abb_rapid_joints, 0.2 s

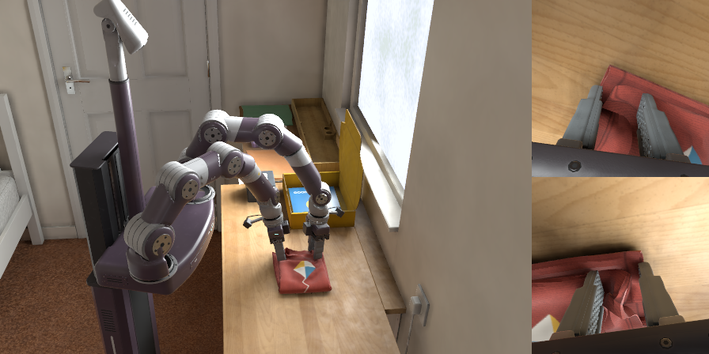R joints -57 42 35 69 -22 31 60, 352 182 24, 20 -3 -98, -26 96 -8, 38. L joints 6 30 49 70 8 33 -163, 466 214 24, -2 -8 -100, 50 -87 6, 38. Torso joints 744. Base. Camera 585 -1274 1209, -16 84 -51, 98 19 0
T_ROB_R: MoveAbsJ [-56.9,42.1,34.5,69.5,-21.6,30.6,59.7], vmax, fine, tool0;
T_ROB_R: g_MoveTo 38.4;
T_ROB_L: MoveAbsJ [5.7,30.1,48.6,70.4,7.9,32.7,-162.7], vmax, fine, tool0;
T_ROB_L: g_MoveTo 37.8;
Set_torso [743.9];
Set_base [0.0,0.0,0.0];

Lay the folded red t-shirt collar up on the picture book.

T_ROB_R: MoveAbsJ [-56.8,42.5,34.6,69.2,-21.7,30.4,59.8], vmax, fine, tool0;
T_ROB_L: MoveAbsJ [5.6,30.3,48.8,70.4,8.0,32.2,-162.8], vmax, fine, tool0;
